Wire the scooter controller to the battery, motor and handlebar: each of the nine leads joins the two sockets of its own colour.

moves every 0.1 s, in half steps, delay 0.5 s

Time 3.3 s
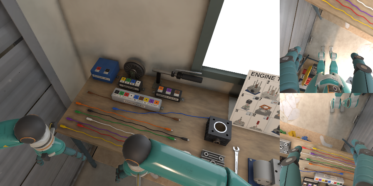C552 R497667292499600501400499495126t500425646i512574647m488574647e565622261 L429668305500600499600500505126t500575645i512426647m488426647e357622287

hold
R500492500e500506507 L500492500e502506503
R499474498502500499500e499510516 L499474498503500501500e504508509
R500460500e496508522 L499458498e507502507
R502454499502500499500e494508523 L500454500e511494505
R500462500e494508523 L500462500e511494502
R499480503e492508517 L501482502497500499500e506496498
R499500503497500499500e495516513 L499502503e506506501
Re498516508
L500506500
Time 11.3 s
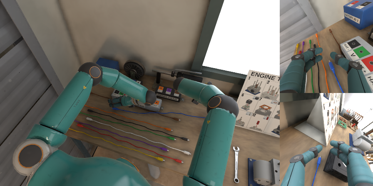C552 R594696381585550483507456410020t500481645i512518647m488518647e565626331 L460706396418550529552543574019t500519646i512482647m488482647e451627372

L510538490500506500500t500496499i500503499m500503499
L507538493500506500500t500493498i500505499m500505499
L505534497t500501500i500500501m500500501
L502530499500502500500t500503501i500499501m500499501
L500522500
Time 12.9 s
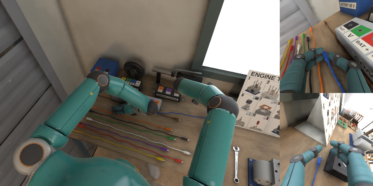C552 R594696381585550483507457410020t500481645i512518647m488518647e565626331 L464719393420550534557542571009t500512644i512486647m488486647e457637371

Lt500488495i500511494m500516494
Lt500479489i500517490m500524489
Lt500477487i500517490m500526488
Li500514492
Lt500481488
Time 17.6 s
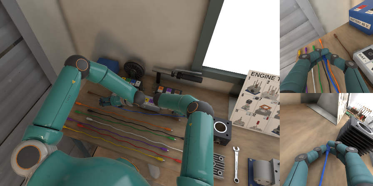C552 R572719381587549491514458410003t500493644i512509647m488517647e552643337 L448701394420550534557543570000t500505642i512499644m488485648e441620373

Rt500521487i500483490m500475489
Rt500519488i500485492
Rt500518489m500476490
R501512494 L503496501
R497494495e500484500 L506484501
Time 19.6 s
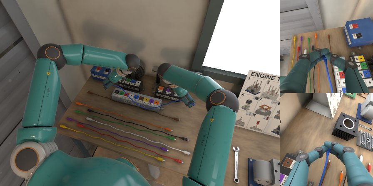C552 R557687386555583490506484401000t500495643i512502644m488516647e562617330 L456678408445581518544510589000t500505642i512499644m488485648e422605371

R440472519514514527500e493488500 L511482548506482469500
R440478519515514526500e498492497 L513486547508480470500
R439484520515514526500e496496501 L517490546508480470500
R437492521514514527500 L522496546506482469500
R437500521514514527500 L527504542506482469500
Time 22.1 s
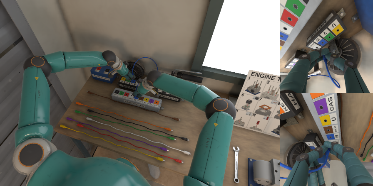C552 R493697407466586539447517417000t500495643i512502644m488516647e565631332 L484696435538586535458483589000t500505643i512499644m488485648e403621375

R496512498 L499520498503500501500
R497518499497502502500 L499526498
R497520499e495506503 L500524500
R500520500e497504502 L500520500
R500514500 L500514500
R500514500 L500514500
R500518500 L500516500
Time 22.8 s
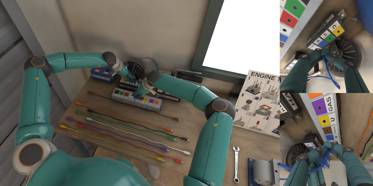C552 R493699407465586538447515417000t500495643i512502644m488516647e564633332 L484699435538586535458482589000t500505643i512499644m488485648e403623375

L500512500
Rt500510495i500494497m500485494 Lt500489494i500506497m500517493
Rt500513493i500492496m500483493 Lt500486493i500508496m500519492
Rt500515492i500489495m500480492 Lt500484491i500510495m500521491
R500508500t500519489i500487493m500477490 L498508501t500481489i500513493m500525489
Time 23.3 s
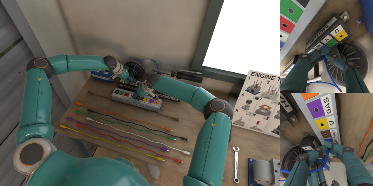C552 R493703407465586538446515417000t500495643i512502644m488515647e564634333 L484704435538585536458482589000t500505643i512499644m488485648e403625376

R502518499t500521487i500485491m500475488 L497518502499498503500t500479486i500515491m500527487
R503526501 L495526503t500479487
R503524501t500520488i500486492 L495526503i500514492
Lt500481488
hold
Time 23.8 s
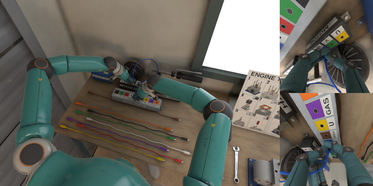C552 R493704407465586538446515417000t500496643i512500644m488515647e564635333 L484704435538585536458482589000t500504642i512499644m488485648e403625376

hold
hold
R503510501t500510495i500493496m500487495 L495510503t500490495i500507497m500515495
R501506502t500499500i500499500m500499500 L495506503t500500501i500501500m500501500
R501504502t500499500i500501500m500501500 L497504502t500502500i500499500m500499500
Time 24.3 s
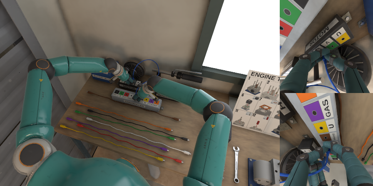C552 R493706407465585538446515417000t500497642i512500643m488515646e564636333 L484706435538585536457481588000t500503641i512501643m488485648e404626376

R500502500t500498500i500502500m500502500 L497502502t500503499i500498499m500498499e503490498
R497494499502500496500t500497500i500503500m500503500 L500492500501500502500t500503499i500497499m500497499
R494484499504500492500t500493501i500510501m500504500 L503482498502500503500t500506501i500490501m500497499
R492480496506500491500t500491502i500512502 L504480495501500504500t500508503i500488503m500499499
R492482496504500492500t500492503i500511502m500501500 L505480494501500504500t500508503i500489502m500502499
R496490498501500494500t500494502i500507502m500497500 L505488497t500506503i500493502m500503499
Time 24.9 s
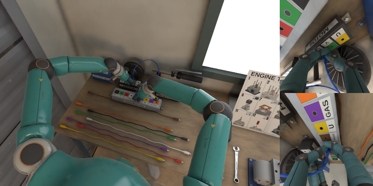C552 R493706407465586537446514417000t500495642i512502644m488518647e564636333 L483706435537586536457482588000t500505642i512499644m488482648e404625376

Ri500504501m500496499 L502498499501500502500t500504501i500496501
Lt500503501
Rt500499500m500498500 Lm500501500
Ri500501500 Lm500501500
Li500499500
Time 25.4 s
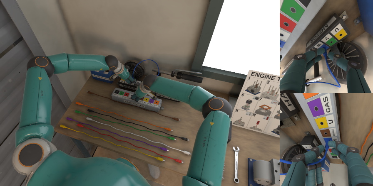C552 R491702406471587540447521417015t500485645i512514646m488520647e562631333 L484702434535586537458479588013t500515644i512486646m488481647e405622376

R500502500
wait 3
R502502499t500504500i500495500m500494500
R503502498502498499500
Rt500504500m500494500
Rt500504500i500495500m500494499
Rt500504500i500495500m500494499
Rt500504500i500495500m500494500
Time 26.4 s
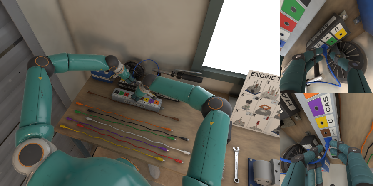C552 R492702406471587540448521417015t500483645i512516646m488516647e562631333 L484702434534586537458479588016t500517645i512484646m488483647e405622376

R498500501t500504500i500495500m500500499
R498502501t500504500i500496500m500501499
R498506501t500504499i500497499m500495498
R499510498t500510495i500493496m500488496
R499512498t500512493i500491495m500485495
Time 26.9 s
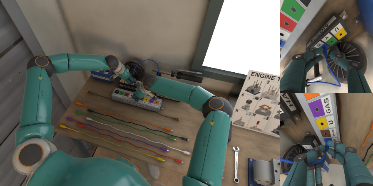C552 R492702406471587541448522417001t500490645i512508647m488509647e562631333 L484702434534586537458479588016t500517645i512484646m488483647e405622376

R502516499t500516492i500490495m500484494
R502520499t500517490i500490495m500482492
R502526499t500519489i500489494m500481491
R502530499t500521488i500489494m500479490
R503534498
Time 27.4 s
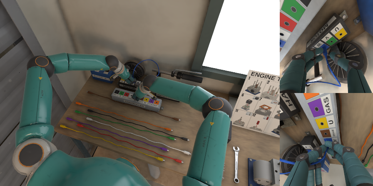C552 R492702406471586541448522417000t500493645i512502644m488508647e562631333 L484702434534586537458479588016t500517645i512484646m488483647e405622376

Re493508505
hold
L501500504
hold
R503532498m500480491
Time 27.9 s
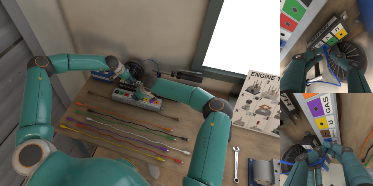C552 R492703406469585542448522417000t500493644i512499643m488508646e563632333 L484702434534586537458479588016t500517645i512484646m488483647e405622376

R503520498t500514493i500497498m500486494
R503508498t500500499i500508502m500499498
R502506496t500490501i500517503m500508500
R501504497t500489502i500516503m500509500
R500500500t500489502m500510501
R498494501t500494501m500506501
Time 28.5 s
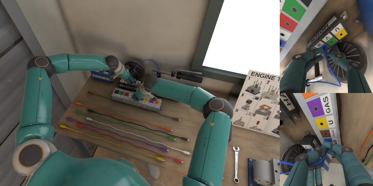C552 R492703406469585542448522417000t500493644i512499643m488508647e563631333 L484702434534586537458479588016t500517645i512484646m488483647e405622376

R498494501t500499500m500501500
R498496501
hold
R498498501
hold
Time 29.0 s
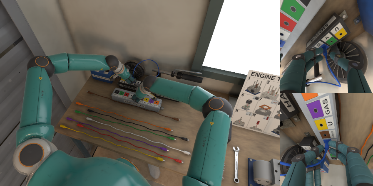C552 R492703406471587541448522417017t500482646i512515647m488517647e562631333 L484702434534586537458479588016t500517645i512484646m488483647e405622376

R500500500
R502498499t500499500i500502500m500501500 L499498498t500502500i500498500m500499500
R507484495 L495484496
R510468490 L488466494498502501500
R514460488497498495500 L483456492497504507500
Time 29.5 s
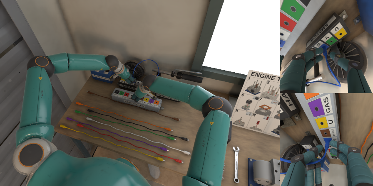C552 R491702406471587541448522417018t500482645i512516647m488517647e562631333 L484702434534586537458479588016t500517645i512484646m488483647e405622376

R518460488492494488500 L477458494496508515500
R524458489488488482500e491466497 L473460497491514523500
R528460488485486479500e484464499 L469460497490516528500
R530464487484486477500 L466462497492518530500
R533468485485486474500 L462470497490518531500
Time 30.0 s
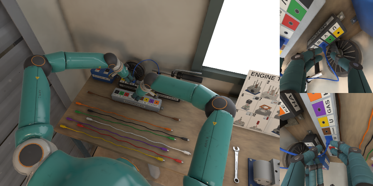C552 R494696404472587540449522417020t500481646i512518647m488518647e564627332 L482695433533587536460478589020t500519645i512482646m488482647e403619374

R536470485486486476500 L459472497490518531500
R537474484484486477500 L456476496490518531500
R539480483483486475500 L454480497489516530500
R541484482485486474500 L452486497489516530500
R544490482486486476500 L451492495492518530500
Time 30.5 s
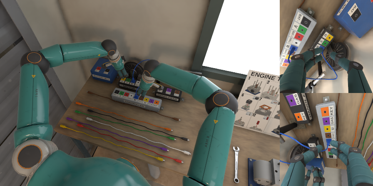C552 R502686400486596526464519409020t500481646i512518647m488518647e561619331 L473685432515596526479477595020t500519645i512482646m488482647e405614373

R545494481486486476500e489484498 L451496495492518530500e512488496
R545498481486486476500 L451500495490518531500
R544502479486486476500 L452504494490518531500
R542510481485486474500 L452510494492518530500
R541512482485484474500 L451512495492518530500
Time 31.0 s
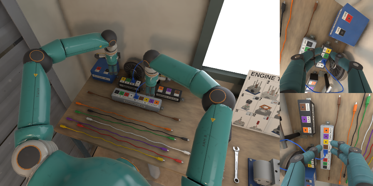C552 R513681395506599511480512403020t500481646i512518647m488518647e558615331 L459680431491598517502483599020t500519645i512482646m488482647e408611373

R541516482486486476500 L452516494492518530500
R542520481484486477500 L454522493490516531500
R541526482483486475500e488502504 L457526491490518531500
R536528482485486474500e486506505 L458528492492518530500
R532530483486486476500e488514508 L458530492492518530500
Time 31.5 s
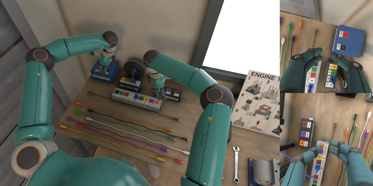C552 R526682389528596500496501400020t500481646i512518647m488518647e555613331 L445681430465593513522495597020t500519645i512482646m488482647e411610373

R533532485486486476500 L462532494492518530500
R532544483485486474500 L463546492490518531500
R528536488486486476500 L467536494492518530500
R524542486486486476500 L470544492492516530500
R521544488486486476500 L477546494492516530500
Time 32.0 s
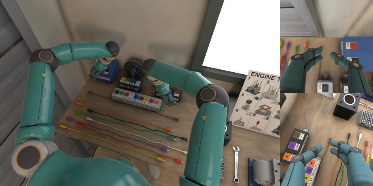C552 R537688384550587492508487401020t500481646i512518647m488518647e553615333 L432687428443581514537511592020t500519645i512482646m488482647e413612374

R518544490487486477500 L479544495490516528500
R513540494488488482500 L483542497493516525500
R508534494490490485500 L489536498494512519500
R505526497494492487500e476520507 L492528498496508515500
R503514498497496492500 L496514498498506508500
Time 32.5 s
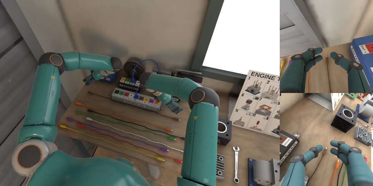C552 R545699380569571489516470406020t500481646i512518647m488518647e548623336 L423699426424562519546531583020t500519645i512482646m488482647e419620377

R500504500 L500504500499502503500
hold
hold
R492510498i500499500 L505510494499502498500t500498500i500502500m500502500
R483520497t500504499i500497499m500497499 L510522486499504496500t500496499i500503499m500504499e488514504
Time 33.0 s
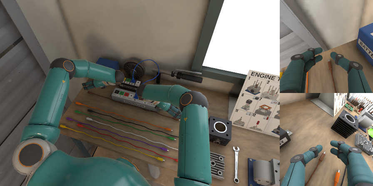C552 R547707379579560490519460410020t500481646i512518647m488518647e543630338 L420707426417550524548543577020t500519645i512482646m488482647e424627378

R481530496499500498500t500502500i500498500m500498500 L511532485498506494500t500498500i500502500m500501500
R485534496t500505499i500496499m500496499 L509536489497506492500t500495499i500503499m500504499
R492534498t500499500i500501500m500501500 L508534494t500501501i500500501m500499501
R496532501t500499500i500500501m500500501 L504534495499502498500
R497528499i500501501m500501501 L503530498t500502501
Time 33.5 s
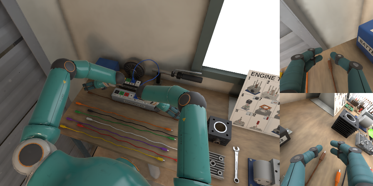C552 R545710378579561490519460410019t500482645i512518647m488518646e542632339 L421709424418551525550543576017t500518645i512483646m488484647e423629378

R499520498 L500522500m500499500
R501516497 L499514498499500498500
Rt500497502 Lt500503501
L498512497t500504502
R499512496t500495503 Lt500505502
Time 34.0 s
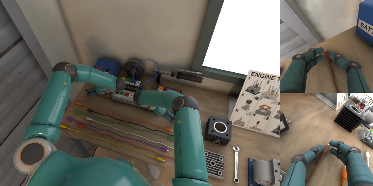C552 R543718378580560490518460410015t500484645i512516647m488516647e538639340 L423718423420554527553542573014t500516645i512484647m488484647e423634379

Rt500499503i500495500m500495500 Lt500500502i500505500m500505500
R499514496t500501502i500494500m500494500 L497514495t500498502
R501516494t500502501i500494499 L497516495i500506500m500506500
R501516494t500497501i500494499m500499499 L497516495t500503501i500506499m500501499
R501516494i500494500 L497516495i500506500
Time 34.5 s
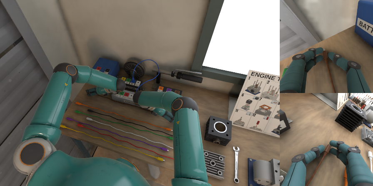C552 R543718379580559490518461410012t500487644i512516647m488516647e538640340 L423719423421554528554541574012t500513644i512484647m488484647e424634379

R501516494i500495500 Li500505500
Rt500496502i500498500m500498499 L497516495t500504502i500502500
R499516496t500506498i500494496m500490496 Lt500494498i500506497m500510497
Rt500516492i500486492m500481492 Lt500484492i500514492m500518493
Rt500522487i500481489m500475489 Lt500477487i500519489m500525489
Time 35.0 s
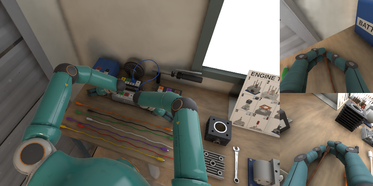C552 R543718379580559490518461410004t500491643i512509647m488515647e538640340 L423719423421554528554541574003t500509644i512491647m488485647e424635379

R499514496i500485492 Li500515491m500524489
Rt500518489m500475489
Rt500517490 Lm500525489
R499512496 L499512496
R498496497 L501494494
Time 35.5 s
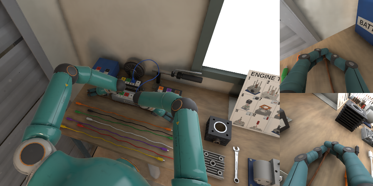C552 R543719378580559490518460410000t500495642i512500643m488515646e538641340 L423719423420554527553542573000t500505642i512500643m488485646e424635379

R494476499501502504500e505470497 L505470494499498496500
R496450505508506512500 L508440497501496487500
R498434508512510518500t500513493i500491495m500479490 L512422496500494478500t500486492i500510495m500521491
R500430510514514524500t500507497i500496498m500483493 L514418495496492473500t500491496i500505498m500517493
R500424514516516527500t500504500i500499500m500486495 L516412499496490469500t500495498i500502499m500514495
R504424517516518527500t500504499e546440478 L520410501497490468500
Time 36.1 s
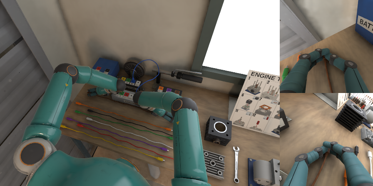C552 R543718378579560489519459411000t500495641i512499643m488514647e538638340 L423719422421555526554543573000t500504642i512500643m488485647e423633379

R508424519516518527500t500506498i500497499e543444475 L522410500497490468500m500513495
R508426522516516527500t500508496i500496498 L523414499496490469500
R509426523516516527500 L527414501496490469500
R510428525518516529500 L532416500496492469500
R513428525518516529500 L534416501497492468500
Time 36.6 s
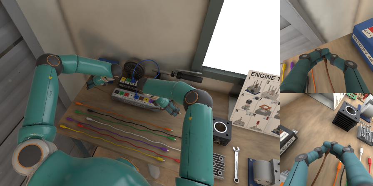C552 R542699381565576490514475404000t500493643i512501644m488514647e550621335 L427696422434572520557531576000t500505643i512499644m488485647e410615374

R514428527516516527500 L539420500496490469500
R513430530516516527500e523474477 L544424501496490469500
R515432533518518526500 L553428500497490468500
R517432535518518526500 L558434496497490468500
R518438536516516527500 L566444493496490469500
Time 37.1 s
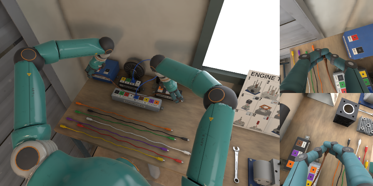C552 R544679388541591495503493400000t500493643i512500644m488513647e562611328 L436673422457589513557516580000t500506643i512499644m488486647e401606369

R519442542516516527500 L575454492496492469500e525486497
R522458550518516526500 L580474489497492468500
R521478556519516528500 L582488485497490468500
R514518549518516526500 L582506482497490468500
R508556536518516526500t500510496i500495498m500486495e540532494 L580524479497490468500
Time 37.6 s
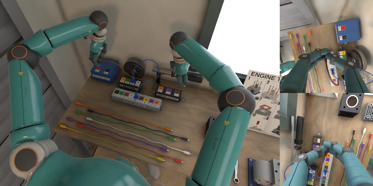C552 R548659397517598506486509401000t500493643i512500644m488513647e567606323 L450653421484599506552503585000t500506643i512499644m488486647e404601367

R504576524518516526500t500509496i500496498m500487495e556536479 L576538477496490469500t500491496i500505498m500515494
R501578512518518529500t500511495i500494497m500485494 L568548475497492468500t500488494i500507496m500517493
R499582506518518529500t500513493i500492496m500482492 L561560475497492468500t500486492i500509495m500519491
R498584504516516527500t500516492i500490495m500480491 L552572476497490468500t500483491i500511494m500521490
R497580502518516526500t500514492i500491495m500481491e553550468 L543576478497490468500t500481489i500513493m500524489
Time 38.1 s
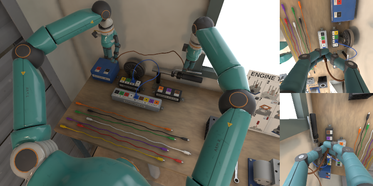C552 R552655410493597522468519407000t500493643i512500644m488513647e570612324 L473649416514599503543491590000t500506643i512499644m488486647e407602368

R497580499518516526500t500512494i500493496m500483492e546546468 L534580479497492468500t500480487i500514492m500526487e467542505
R498576497513512523500t500507497i500494498m500495499e535544473 L525580483497494475500
R500564500510508515500t500510495i500491496m500493497 L515570487498496482500
R500558500505504507500t500513493i500489495m500491496 L506566491499498491500t500483490i500512494m500525489
R500542500t500516491i500486493m500488494 L502548496t500488494i500508496m500520491
